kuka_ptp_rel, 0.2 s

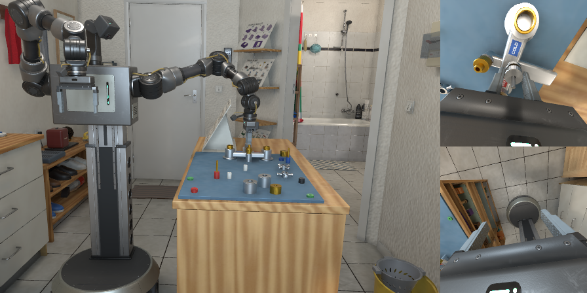R joints 141 -12 -121 91 -44 48 -161, 453 61 1144, 0 0 -100, 0 -100 0, 110. L joints 57 128 -91 100 -60 15 158, 43 730 944, 0 -1 -100, -100 -4 0, 36. Torso joints 734. Base. Camera 1725 524 1292, -98 4 -21, 3 100 3

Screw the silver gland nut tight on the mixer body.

L: PTP_REL {A1 -3.30, A2 0.23, A3 -0.49, A4 0.73, A5 3.97, A6 0.59, A7 -21.73}
L: GRIP(25.7)
